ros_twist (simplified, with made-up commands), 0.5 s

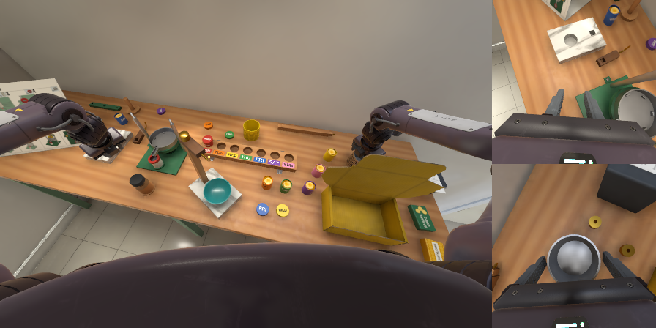R 525 -542 55, 10 -38 -92, -96 -26 0, 110. L 540 497 145, 34 37 -87, 75 -66 1, 39. Base. Camera 126 -3 655, 54 -2 -84, -4 -100 0

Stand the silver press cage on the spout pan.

right_twist: {linear: {x: 0.000, y: 0.000, z: 0.000}, angular: {x: 0.00, y: 0.00, z: 0.00}}
right_gripper: {position: 0.104}
left_twist: {linear: {x: 0.000, y: 0.000, z: 0.000}, angular: {x: 0.00, y: 0.00, z: 0.00}}
left_gripper: {position: 0.039}
cmd_vel: {linear: {x: 0.000, y: 0.000}, angular: {z: 0.000}}
